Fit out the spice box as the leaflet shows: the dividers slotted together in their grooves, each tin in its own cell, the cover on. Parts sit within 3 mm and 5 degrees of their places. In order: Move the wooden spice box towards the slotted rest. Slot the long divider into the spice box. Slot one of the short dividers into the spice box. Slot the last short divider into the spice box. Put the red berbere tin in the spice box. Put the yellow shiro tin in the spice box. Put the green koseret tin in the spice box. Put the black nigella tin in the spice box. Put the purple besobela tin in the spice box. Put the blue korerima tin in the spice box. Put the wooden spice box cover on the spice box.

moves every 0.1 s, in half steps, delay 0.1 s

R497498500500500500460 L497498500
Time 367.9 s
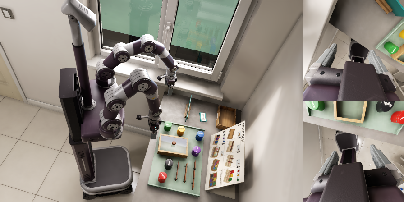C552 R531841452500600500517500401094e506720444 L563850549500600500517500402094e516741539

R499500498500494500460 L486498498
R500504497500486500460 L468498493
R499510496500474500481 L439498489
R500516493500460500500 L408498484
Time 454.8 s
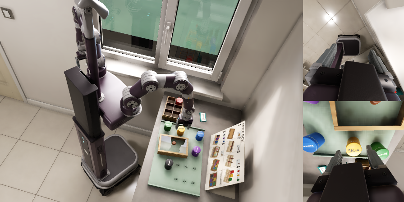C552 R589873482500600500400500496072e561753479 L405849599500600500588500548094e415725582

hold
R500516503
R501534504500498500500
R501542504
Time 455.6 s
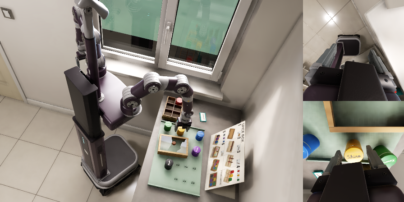C552 R589883483500600500400500495072e564761480 L405849599500600500588500548094e415725582

R499498498500500500460
R499498498500500500460
R500498500500500500460
R500498500500500500490
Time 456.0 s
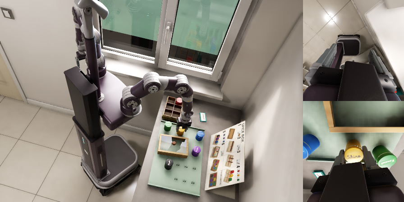C552 R589882483500600500400500495050e564761480 L405849599500600500588500548094e415725582

R499498498500500500490
R499498498502500499490
hold
hold
hold
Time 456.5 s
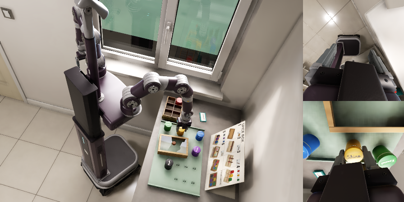C552 R589882483500600500400500495050e564761480 L405849599500600500588500548094e415725582

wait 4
R498498501
hold
hold
hold
R499482498
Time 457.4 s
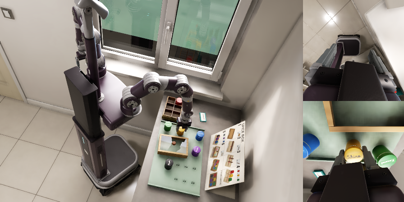C552 R589882483500600500400500495050e564761480 L405849599500600500588500548094e415725582

R500462500
R500436500
R500414503
R499402516498496501500
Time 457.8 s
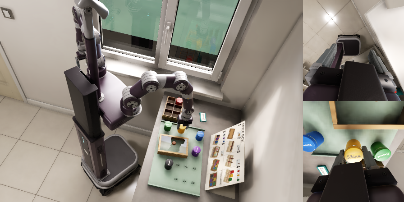C552 R589873483501600500400501495050e561755480 L405849599500600500588500548094e415725582

R497406534498492501500
R497430568498486501500
R496458598501480502500
R496482616501476502500
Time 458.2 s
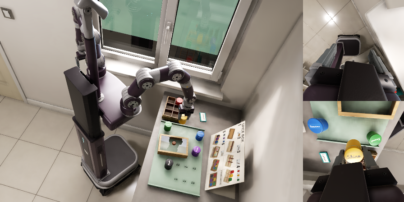C552 R588856494501600499401501487050e553741484 L405849599500600500588500548094e415725582

R493496622501474502500
R492500625503474500500
R493502622503474500500
R493520605503478500500
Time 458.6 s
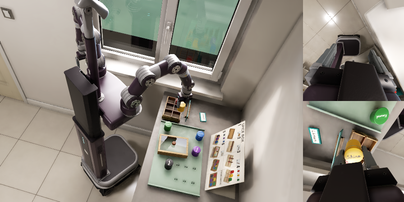C552 R587854520500600499405500469050e550742499 L405849599500600500588500548094e415725581

R493540581503482500500
R498546546
R499540516502496499500
R498524501
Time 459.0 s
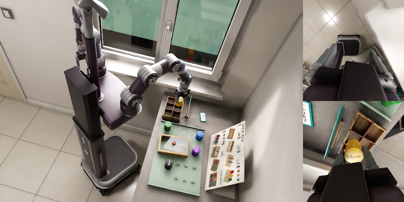C552 R586862535500600500409500459050e551750510 L405849600500600500588500548094e415725581

hold
hold
hold
R500512497
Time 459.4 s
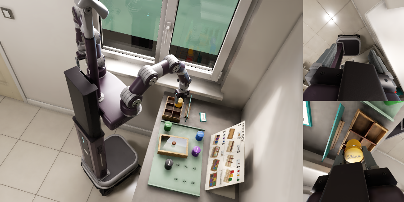C552 R586864535500600500409500459050e552752510 L405849599500600500588500548094e415725581

R499526496
R499538496
R500544497
R499546498
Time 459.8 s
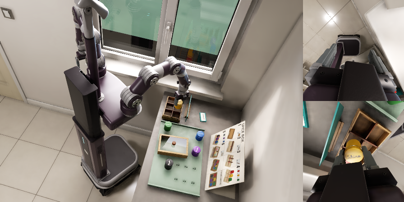C552 R586871534500600500409500459050e553756511 L405849599500600500588500548094e415725582

R499542498
R498534497
R498524497
R498516497
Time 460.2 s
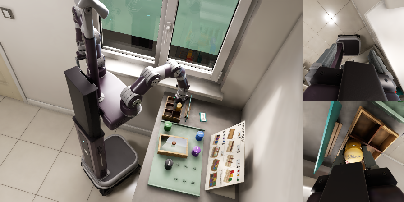C552 R586879534500600500409500459050e555764513 L405849599500600500588500548094e415725582

R499512498
R499508498
hold
hold
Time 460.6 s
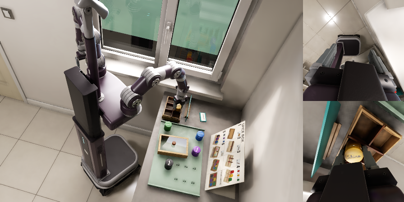C552 R586882534500600500409500459050e556767513 L405849599500600500588500548094e415725582

R499498498500500500510
R499498498500500500508
hold
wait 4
R500484497
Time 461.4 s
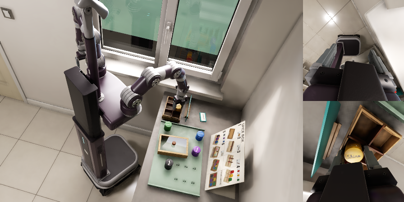C552 R586882534500600500409500459058e556766513 L405849599500600500588500548094e415725582

R499466496
R495442489500502500500
R488426476500506500513
R475434447500512500500
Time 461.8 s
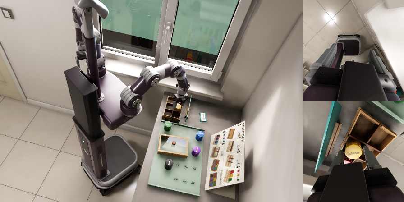C552 R586875534500600500409500459058e555760512 L405849599500600500588500548094e415725582

R463454419500518500500
R453476398501522502500
R449492392500524503500
R447498390498524501500
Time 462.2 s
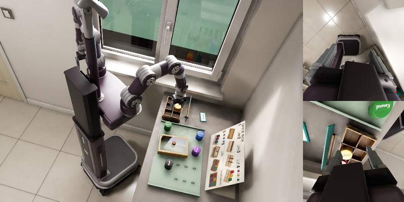C552 R579865519501600501405501470071e551747502 L405849599500600500588500548094e415725582

R448502395498524501500
R455516407498522501500
R464530428498516501500
R477538457498510501500
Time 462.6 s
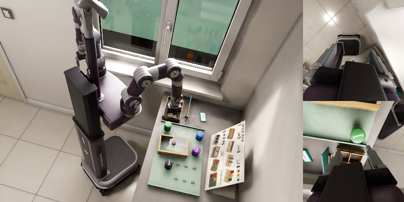C552 R569866497501600501401501487071e550743490 L405849599500600500588500548094e415725582

R490536482
R499522496
hold
hold
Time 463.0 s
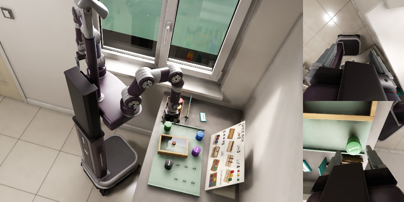C552 R566873492500600500400500491071e553749488 L405849599500600500588500548094e415725582

hold
R499508498
R497518500
R497528500
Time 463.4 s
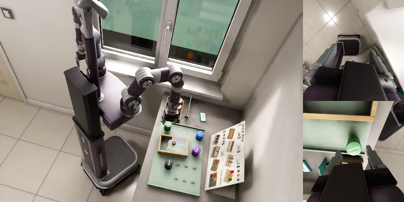C552 R566874492500600500400500491071e553749488 L405849599500600500588500548094e415725582

R499534498e503534500 Le498500501
R499532498e499532498 Le497500502
R499522498e499524498 Le497500502
R499510498
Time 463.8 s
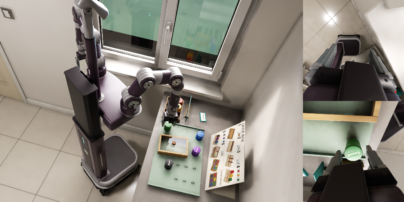C552 R566881492500600500400500491071e554756488 L405849599500600500588500548094e415725582

hold
hold
R500500500500500500460
R500500500500500500460
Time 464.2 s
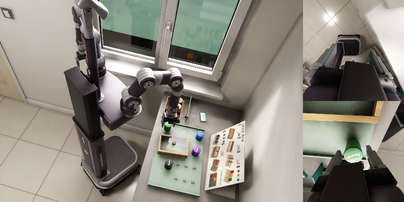C552 R566882492500600500400500491071e554757488 L405849599500600500588500548094e415725582

R499500498500500500460
R499498498500500500490
R500498497500500500490
R502500499500500500490
hold
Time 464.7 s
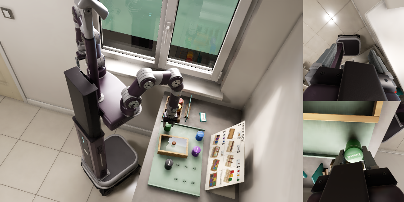C552 R566883492500600500400500491050e554757488 L405849599500600500588500548094e415725582

hold
hold
hold
R500484500
R500466500
